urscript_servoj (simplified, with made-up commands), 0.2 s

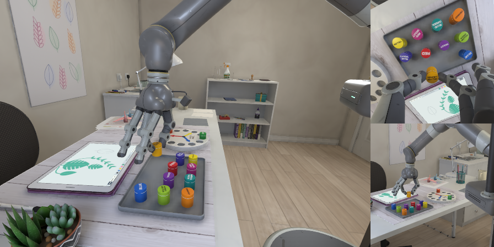R joints -23 53 9 78 -21 56 -69, 634 335 105, 0 5 -100, 5 100 5, 24, tips 0 -25 175, 30 101 173, 0 22 177, -30 102 173. Torso joints 761. Base. Camera 323 730 323, 46 -84 -30, -87 -49 3
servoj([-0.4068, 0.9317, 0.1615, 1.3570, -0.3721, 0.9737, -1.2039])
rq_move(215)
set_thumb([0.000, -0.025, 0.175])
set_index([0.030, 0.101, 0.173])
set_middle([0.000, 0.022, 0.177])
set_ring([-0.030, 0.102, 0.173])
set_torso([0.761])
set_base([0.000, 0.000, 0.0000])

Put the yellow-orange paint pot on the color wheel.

servoj([-0.3164, 0.9097, 0.1785, 1.3992, -0.3805, 0.9592, -1.3100])
rq_move(240)
set_thumb([0.000, -0.013, 0.171])
set_index([0.030, 0.095, 0.176])
set_middle([0.000, 0.003, 0.170])
set_ring([-0.030, 0.099, 0.175])
set_base([0.000, 0.000, 0.0002])
